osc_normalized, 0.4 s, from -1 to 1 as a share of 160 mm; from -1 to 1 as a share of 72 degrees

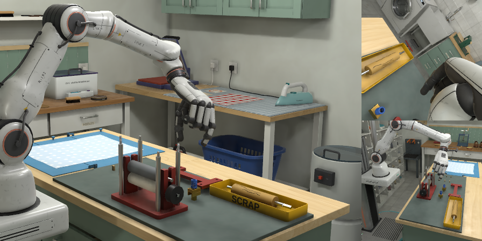R 654 -91 229, -23 -5 -97, 24 -97 -1, 43, tips 21 22 176, 21 111 178, 9 62 105, -14 57 94, -30 55 84. Base. Camera -561 -1324 660, 67 71 -21, 73 -68 1

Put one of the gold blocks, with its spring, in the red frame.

[0.123, 0.047, -0.453, -0.012, 0.069, -0.174, 0.37, 0.000, 0.000, 0.000, 0.000, 0.000, 0.000, 0.000, 0.000, 0.000, 0.000, 0.000, 0.000, 0.000, 0.000, 0.000, 0.000, 0.000, 0.000]
